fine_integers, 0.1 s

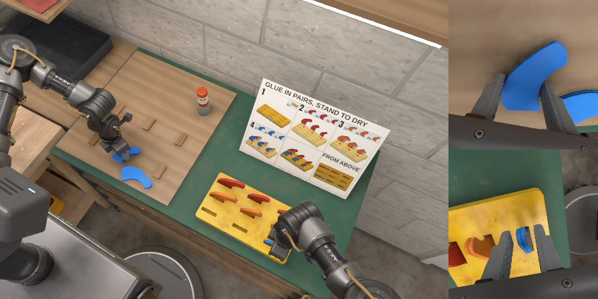R 408 -387 72, 0 0 -100, -100 -5 0, 28. L 420 253 33, 0 0 -100, -27 -96 0, 46. Base. Camera 160 -327 1116, 38 22 -90, 51 -86 1
40841,-38732,7203,22751,-21629,-68,2765,42014,25347,3267,31102,-4255,-21,4623,0,0,0

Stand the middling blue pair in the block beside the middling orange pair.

40819,-38706,7238,22750,-21642,-54,2764,42043,25375,3261,31104,-4243,-21,4215,2,1,-1
